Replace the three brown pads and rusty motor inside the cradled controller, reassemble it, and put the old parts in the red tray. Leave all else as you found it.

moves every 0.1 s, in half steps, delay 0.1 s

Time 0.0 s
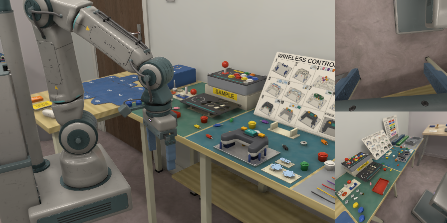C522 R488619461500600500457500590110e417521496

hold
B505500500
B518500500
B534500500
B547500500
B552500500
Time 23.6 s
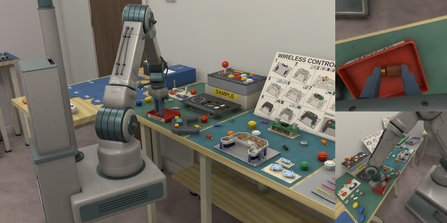C522 R478660639499600500448500585033e469542574

R500500500501500498508
hold
hold
R500486500
R499462502500502500500
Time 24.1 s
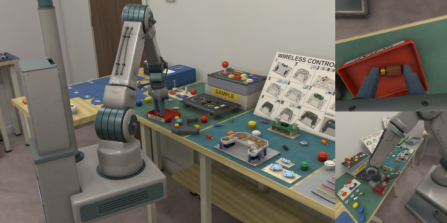C522 R478659639500600500448500585041e468542573

R501448514500512500500
R504450532500524500500
R507466556499540502505
R508482577500554500500
R509494592500562500500
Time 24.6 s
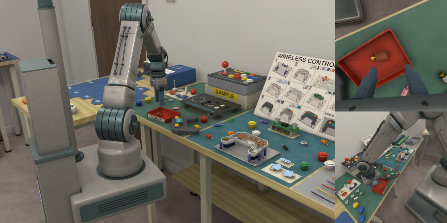C522 R479649650500600500474500596046e466544576

R508500596500566500500
R509502594500568500500
R509502594501566498500
R507508585503560500500
R506520568503548500500
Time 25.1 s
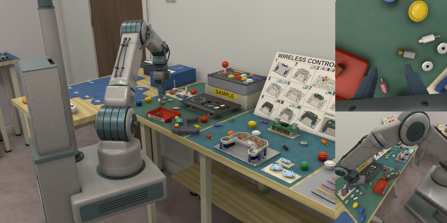C522 R481649675500600500532501595046e463562594

R506532542501530498500
R502542520501514498500
R502536504
R501518498
hold
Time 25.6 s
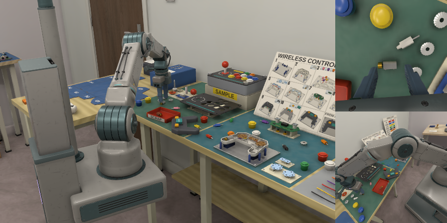C522 R482658680500600500546500589046e463570599

hold
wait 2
R493500496500502500500
R488500492500504500500
R490500494500504500500
hold
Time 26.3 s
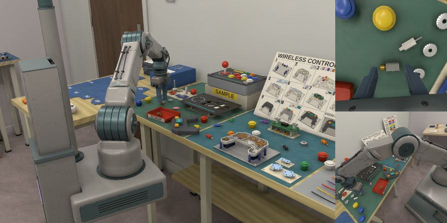C522 R480657680500600500547500588046e462569598

hold
hold
R498508499
R498516499499500502500
R498518499
R500512500
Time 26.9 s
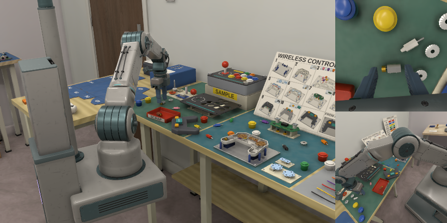C522 R480660679500600499548501588046e462570599

R500506500
hold
hold
R501498498500500500474
hold
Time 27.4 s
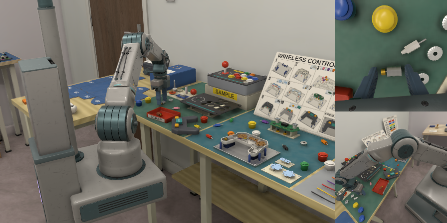C522 R480661679500600500548501588046e462571599

hold
R500500500
R500496500
R500476500
R501450498
R501436496
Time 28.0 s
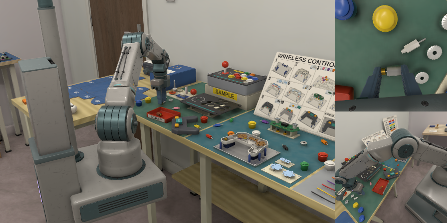C522 R480658679500600499548501588033e462569598

R505438488
R517454470500502500500
R531470448
R542486426500502500500
R549496411500504500500
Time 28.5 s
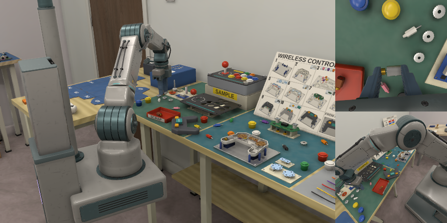C522 R484646672500600500548500588033e463556589

R555500405
R555498405499504502500
R555498405499504502500
R553500403500504500500
R553500403500504500500
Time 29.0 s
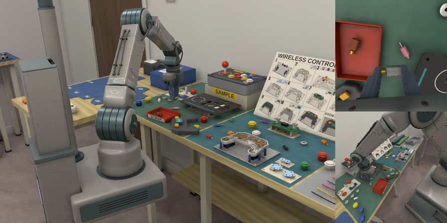C522 R498646647499600500551500586033e468543574

R553500403497504500500
R555500405497504500500
R555500405500504500500
R555498405500504500500
R555498405
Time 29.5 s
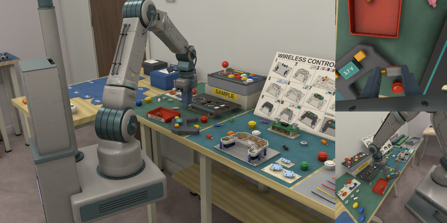C522 R513646622499600500554500584033e473535561

R555500405498504499500
R553500403500504500500
R553500403500504500500
R555498405500504500500
R555500405497504500500
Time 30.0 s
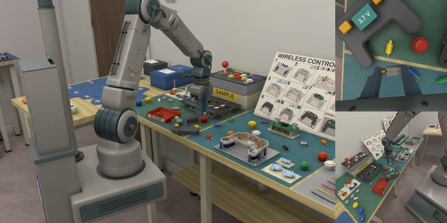C522 R527646596500600501557500582033e477531550

R555500405497504500500
R553500403500504500500
R553498406500504500500
R555500405500504500500
R555500405
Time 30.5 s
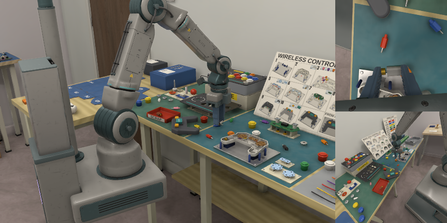C522 R542645571499600500560500580033e482530542

R553500403498504499500
R552500405498504499500
R553500406500504500500
R552500408500504500500
R547500417
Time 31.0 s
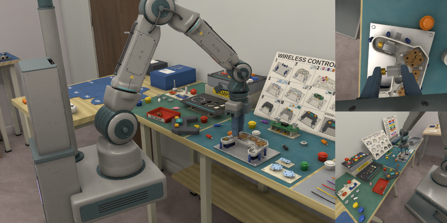C522 R556646546499600500563500578033e490531535

R538504430498502499500
R529514451
R519522469500502500500
R509518484
hold
